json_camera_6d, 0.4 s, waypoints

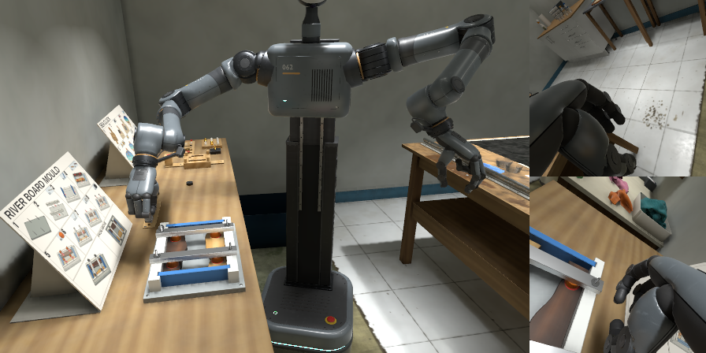R -305 111 1000, 2 93 36, -7 36 -93, 10, tips 17 28 107, 26 64 109, 6 44 74, -13 40 66. L 487 19 958, 2 93 36, -84 -18 52, 39, tips 17 -19 124, 26 -75 125, 6 -74 125, -13 -40 66. Base. Camera 590, -2 -93 -36
{"right": {"position": [-0.305, 0.111, 1.000], "rotation": [0.998, 0.006, -0.069, -0.066, 0.358, -0.931], "gripper": 0.010, "thumb": [0.017, 0.028, 0.107], "index": [0.026, 0.064, 0.109], "middle": [0.006, 0.044, 0.074], "ring": [-0.013, 0.040, 0.066]}, "left": {"position": [0.487, 0.019, 0.958], "rotation": [-0.550, 0.306, -0.777, -0.835, -0.184, 0.519], "gripper": 0.039, "thumb": [0.017, -0.019, 0.124], "index": [0.026, -0.075, 0.125], "middle": [0.006, -0.074, 0.125], "ring": [-0.013, -0.040, 0.066]}, "base": [0.000, 0.000, 0.000]}

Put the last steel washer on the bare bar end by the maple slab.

{"right": {"position": [-0.335, 0.078, 1.088], "rotation": [0.866, 0.157, -0.475, -0.500, 0.319, -0.805], "gripper": 0.010, "thumb": [0.017, 0.027, 0.107], "index": [0.025, 0.064, 0.109], "middle": [0.006, 0.044, 0.075], "ring": [-0.013, 0.040, 0.066]}, "left": {"position": [0.487, 0.020, 0.958], "rotation": [-0.550, 0.306, -0.777, -0.835, -0.183, 0.519], "gripper": 0.039, "thumb": [0.016, -0.018, 0.124], "index": [0.026, -0.076, 0.125], "middle": [0.006, -0.075, 0.125], "ring": [-0.013, -0.040, 0.067]}, "base": [0.000, 0.000, 0.000]}
